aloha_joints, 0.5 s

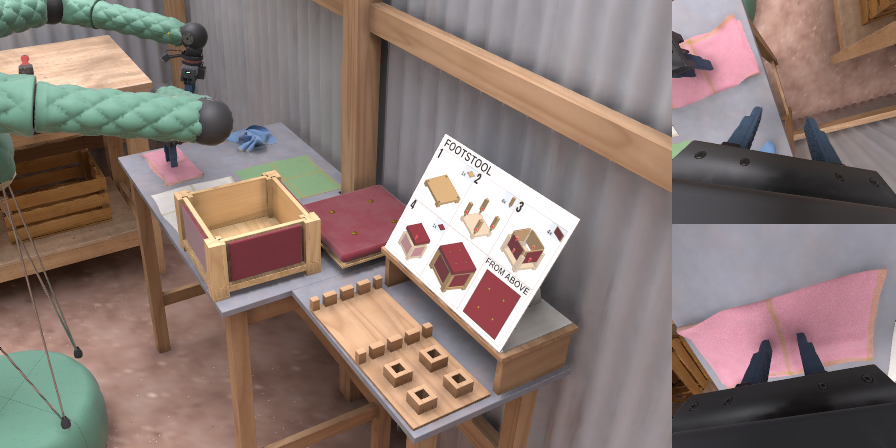R joints 78 15 -103 102 74 -77 90, 635 143 18, 1 0 -100, 1 -100 0, 36. L joints 80 52 -89 99 -91 91 17, 766 307 137, -17 0 -99, 50 86 -9, 60. Torso joints 724. Base. Camera 43 -1941 1103, 42 74 -53, 87 -49 1
[1.389, 0.904, -1.551, 1.729, -1.585, 1.580, 0.288, 0.54, 1.361, 0.257, -1.797, 1.777, 1.292, -1.342, 1.563, 0.33, 0.724, 0.000, 0.000, 0.000]

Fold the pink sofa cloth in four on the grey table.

[1.388, 0.904, -1.551, 1.729, -1.585, 1.580, 0.288, 0.54, 1.361, 0.257, -1.797, 1.777, 1.293, -1.343, 1.562, 0.58, 0.724, 0.000, 0.000, 0.000]
